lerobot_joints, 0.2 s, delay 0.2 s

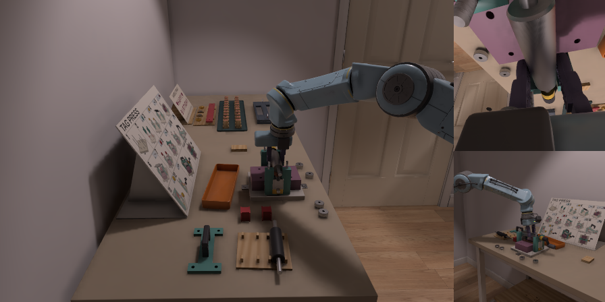R joints 7 68 16 44 -44 72 -156, 795 -37 94, 16 -11 -98, 58 81 0, 27. Torso joints 581. Base. Camera 127 605 529, 76 -51 -41, -57 -82 -3
{"j1.pos": 6.6, "j2.pos": 67.8, "j3.pos": 15.9, "j4.pos": 44.2, "j5.pos": -43.8, "j6.pos": 72.0, "j7.pos": -155.9, "grip.pos": 37, "t1.pos": 580.6, "forward.pos": 0.0, "left.pos": 0.0, "turn_left.pos": 0.0}

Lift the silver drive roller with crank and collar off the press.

{"j1.pos": 4.1, "j2.pos": 60.6, "j3.pos": 13.7, "j4.pos": 46.0, "j5.pos": -42.8, "j6.pos": 78.2, "j7.pos": -146.6, "grip.pos": 0, "t1.pos": 581.0, "forward.pos": 0.0, "left.pos": 0.0, "turn_left.pos": 0.0}
